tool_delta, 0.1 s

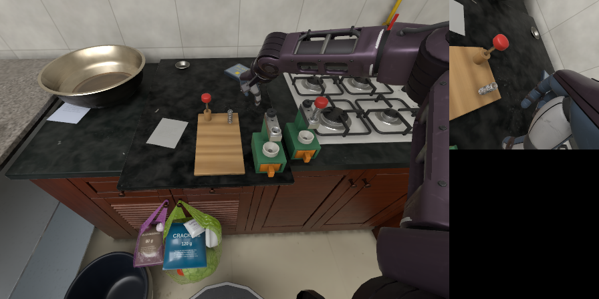R 80 366 509, 20 97 11, -49 1 87, 28, tips 13 11 104, 13 67 105, 6 36 62, -8 33 55, -18 33 50. Base. Head -11 50. Camera 542, 0 77 64, 100 0 0

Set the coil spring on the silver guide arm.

R508515507495490483499t500500500i500500500m500500500r500500500l500500500 B500500500
